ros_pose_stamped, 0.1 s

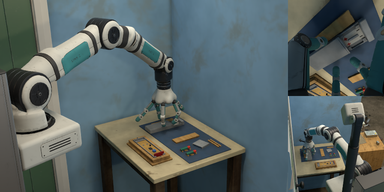R 747 119 40, 0 0 -100, -28 -96 0, 67, tips 0 -42 147, 113 -37 129, 24 34 147, -24 34 146, -113 -36 129. Camera -486 -1097 828, 63 69 -36, 72 -69 -4
pose: {position: {x: 0.7466, y: 0.1188, z: 0.0402}, orientation: {x: -0.990, y: 0.141, z: -0.001, w: 0.001}}
gripper: {position: 0.0670}
thumb: {thumb_x: 0.0000, thumb_y: -0.0416, thumb_z: 0.1471}
index: {index_x: 0.1128, index_y: -0.0370, index_z: 0.1291}
middle: {middle_x: 0.0244, middle_y: 0.0336, middle_z: 0.1465}
ring: {ring_x: -0.0242, ring_y: 0.0335, ring_z: 0.1465}
little: {little_x: -0.1129, little_y: -0.0365, little_z: 0.1292}

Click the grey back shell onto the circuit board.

pose: {position: {x: 0.7470, y: 0.1192, z: 0.0289}, orientation: {x: -0.990, y: 0.141, z: -0.001, w: 0.001}}
gripper: {position: 0.0672}
thumb: {thumb_x: 0.0000, thumb_y: -0.0423, thumb_z: 0.1473}
index: {index_x: 0.1130, index_y: -0.0370, index_z: 0.1294}
middle: {middle_x: 0.0244, middle_y: 0.0337, middle_z: 0.1464}
ring: {ring_x: -0.0242, ring_y: 0.0337, ring_z: 0.1464}
little: {little_x: -0.1126, little_y: -0.0366, little_z: 0.1292}
